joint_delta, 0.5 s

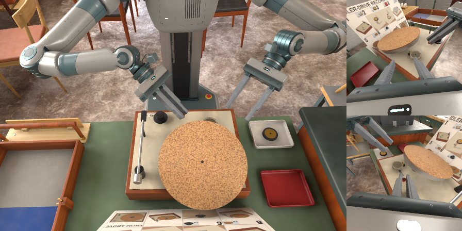R joints 65 45 -75 134 -136 54 40, 553 -16 908, 48 67 -57, 81 -58 0, 13. L joints 43 59 -43 136 -121 57 22, 566 169 930, 57 -59 -58, -71 -70 1, 66. Torso joints 620. Base. Camera 1012 -31 1514, -60 -2 -80, 1 100 -4

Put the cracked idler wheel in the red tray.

R499507501502503497496487 L511484493505487532521500 B500500500
